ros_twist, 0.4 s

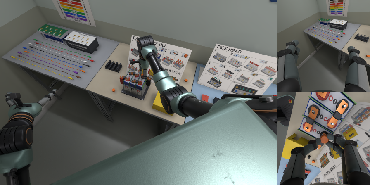R 586 -259 164, 0 1 -100, 98 -20 0, 14, tips 0 -16 145, 12 16 146, -12 14 146. L 530 282 349, 93 4 -37, -5 -97 -25, 126, tips 0 75 145, 12 -74 147, -12 -74 147. Base. Camera 115 -26 801, 47 -20 -86, -39 -92 0

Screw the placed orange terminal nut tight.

right_twist: {linear: {x: 0.004, y: 0.003, z: 0.002}, angular: {x: -0.01, y: -0.01, z: -2.14}}
right_gripper: {position: 0.000}
right_thumb: {thumb_x: 0.000, thumb_y: 0.000, thumb_z: 0.000}
right_index: {index_x: 0.000, index_y: 0.000, index_z: 0.000}
right_middle: {middle_x: 0.000, middle_y: 0.000, middle_z: 0.000}
left_twist: {linear: {x: 0.000, y: 0.000, z: 0.000}, angular: {x: 0.00, y: 0.00, z: 0.00}}
left_gripper: {position: 0.126}
left_thumb: {thumb_x: 0.000, thumb_y: 0.000, thumb_z: 0.000}
left_index: {index_x: 0.000, index_y: 0.000, index_z: 0.000}
left_middle: {middle_x: 0.000, middle_y: 0.000, middle_z: 0.000}
cmd_vel: {linear: {x: 0.000, y: 0.000}, angular: {z: 0.000}}
